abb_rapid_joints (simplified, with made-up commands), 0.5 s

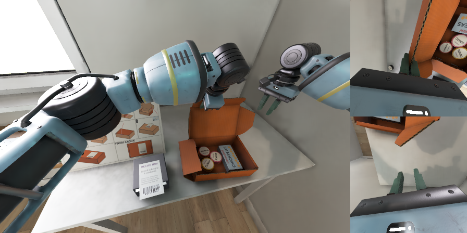R joints 116 46 -69 71 81 -107 -94, 604 -383 194, 0 0 -100, 89 46 0, 28. L joints 127 -9 -83 67 64 -94 -11, 591 -110 229, 49 5 -87, -86 -9 -50, 3. Torso joints 370. Base. Head 0 41. Camera 211 0 499, 75 0 -66, 0 -100 0
T_ROB_R: MoveAbsJ [116.2,46.1,-68.6,71.2,81.4,-107.1,-94.2], v10, fine, tool0;
T_ROB_R: g_MoveTo 28.0;
T_ROB_L: MoveAbsJ [126.6,-9.4,-82.8,66.8,64.4,-93.6,-10.5], v10, fine, tool0;
T_ROB_L: g_MoveTo 2.5;
Set_torso [370.0];
Set_base [0.0,0.0,0.0];
Set_head [-0.1,41.3];

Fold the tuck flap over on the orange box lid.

T_ROB_R: MoveAbsJ [116.3,46.1,-68.5,71.2,81.4,-107.1,-94.2], v10, fine, tool0;
T_ROB_L: MoveAbsJ [121.9,-7.6,-95.4,75.0,42.8,-85.0,2.8], v150, fine, tool0;
T_ROB_L: g_MoveTo 0.0;
Set_base [-0.1,0.2,0.0];
Set_head [-0.2,41.3];
